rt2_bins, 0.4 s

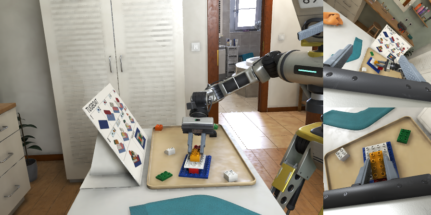R 513 -76 866, 42 59 -69, 81 -58 0, 30. L 358 232 1216, 84 -41 -35, -25 -87 42, 110. Base. Camera 935 713 1263, -35 -90 -26, -93 37 -5

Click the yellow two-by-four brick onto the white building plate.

0 127 128 121 126 129 128 255 128 128 128 128 128 128 0 128 128 128
